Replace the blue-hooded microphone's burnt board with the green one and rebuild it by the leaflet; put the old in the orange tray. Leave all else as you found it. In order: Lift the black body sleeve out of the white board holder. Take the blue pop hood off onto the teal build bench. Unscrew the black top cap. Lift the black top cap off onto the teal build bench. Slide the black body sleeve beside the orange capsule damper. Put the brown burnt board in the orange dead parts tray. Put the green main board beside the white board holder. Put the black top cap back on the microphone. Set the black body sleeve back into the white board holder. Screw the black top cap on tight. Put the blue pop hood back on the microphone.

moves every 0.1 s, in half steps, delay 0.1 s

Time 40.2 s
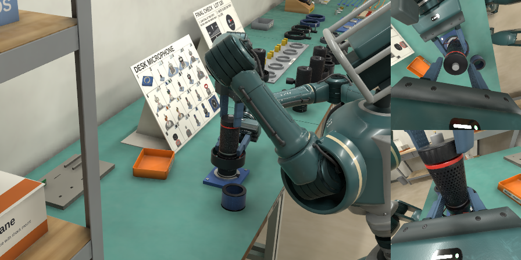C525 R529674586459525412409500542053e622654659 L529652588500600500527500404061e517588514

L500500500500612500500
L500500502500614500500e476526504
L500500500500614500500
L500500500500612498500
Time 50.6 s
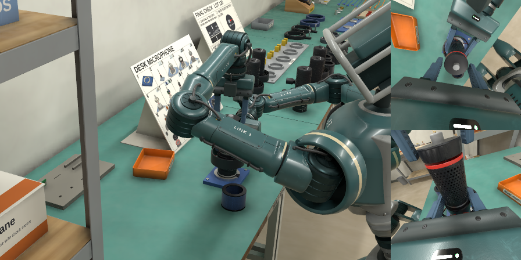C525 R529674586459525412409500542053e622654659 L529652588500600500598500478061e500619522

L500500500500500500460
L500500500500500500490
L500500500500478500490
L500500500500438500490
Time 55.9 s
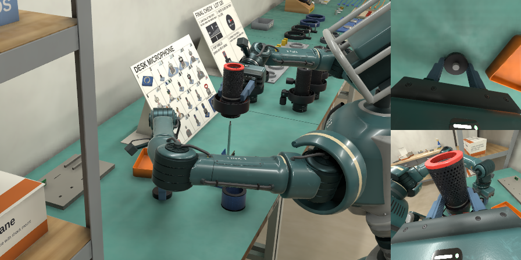C525 R529632586459524412409500542053e621631658 L484696564500600500496500600057e494634490

hold
hold
hold
R499500510500506500500 L500484500
R500500520500512500500 L500464500e502482500
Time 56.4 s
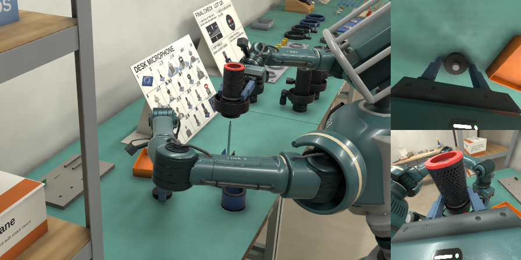C525 R529633586459524412409500542053e622631659 L484696564500600500496500600066e494634490

R501500538500520500500 L506438502500502500500e504470500
R501500556500526500500 L516422503500506502480
R500502570500532500500 L539424507500516504500
R500504576500536500500e563482509 L563436511500526504500
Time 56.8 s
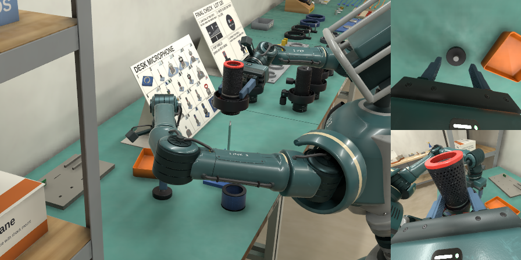C525 R529633593448524418416500554053e628630660 L485685564500600500498500600064e495629489

R500508574500538500500e565482507 L579448514500534506500
R502514568500534500500 L587452515503536508500
R503532556500528500500 L593458512503534510500
R501554542500520500500 L597466510503532516500
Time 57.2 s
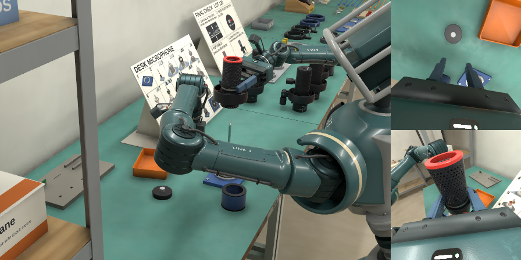C525 R529636610427524437435500576053e643628662 L504671567494600502524499597046e496622492

R500578522500512500500 L597478506508524521500e510462525
R501592510 L595490502510518527500
R500600502 L586502499513510531500
R500602500 L578508500515506533500
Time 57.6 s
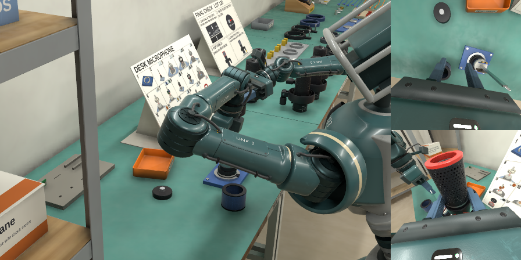C525 R529650615422524442441500580053e645635663 L522667568480598509539500592046e498616497

R500592498 L561508515515504533500
R502582500 L545508534515504533500
R502560500 L525508556515502531500
R500538500 L508508570514500529500e540476593
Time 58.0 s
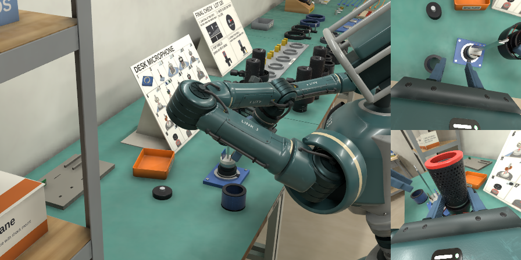C525 R529670615422524442441500580053e644648664 L535669571456588520542500591046e503607513

R500514500 L499504562512500521500
R500502500 L498502546507500515500
L498500522
L499500508
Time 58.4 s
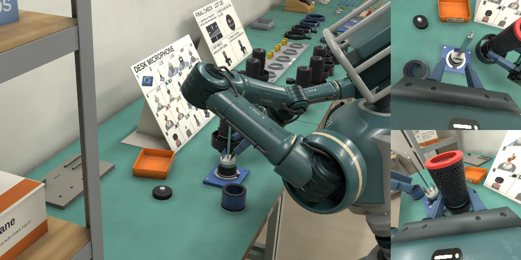C525 R529675615422525442441500580053e644651663 L536670584442577527542500591046e509604528

hold
hold
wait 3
L500500498
hold
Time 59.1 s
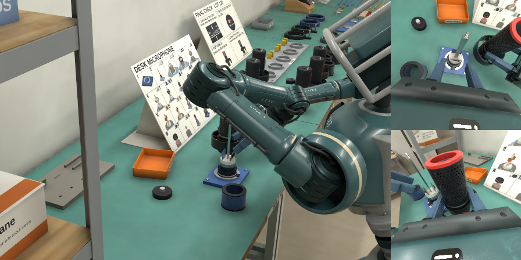C525 R529675615422525442441500580053e644651663 L536670585442577527542500591046e510604529

hold
hold
L492510505
L483522509
